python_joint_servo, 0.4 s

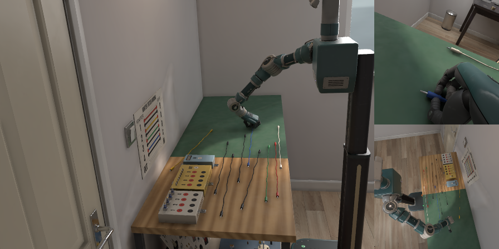R joints 66 44 -117 55 -87 85 22, 418 -446 -3, 0 -34 -94, -100 0 0, 0, tips 18 35 106, 19 55 108, 6 45 63, -10 42 56, -22 42 51. Torso joints 874. Base. Camera 298 1756 851, 22 -91 -34, -97 -21 -8
arm.servo_j([1.151, 0.759, -2.036, 0.954, -1.526, 1.492, 0.376])
arm.gripper.move(0.000)
arm.move_thumb(0.018, 0.035, 0.106)
arm.move_index(0.019, 0.055, 0.108)
arm.move_middle(0.006, 0.045, 0.063)
arm.move_ring(-0.010, 0.042, 0.056)
arm.move_little(-0.022, 0.042, 0.051)
torso.move(0.874)
base.move(0.000, 0.000, 0.000)

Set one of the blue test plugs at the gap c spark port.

arm.servo_j([1.231, 0.833, -2.037, 1.085, -1.543, 1.546, 0.419])
arm.gripper.move(0.001)
arm.move_thumb(0.018, 0.039, 0.104)
arm.move_index(0.019, 0.052, 0.106)
arm.move_ring(-0.011, 0.043, 0.056)
arm.move_little(-0.021, 0.041, 0.052)
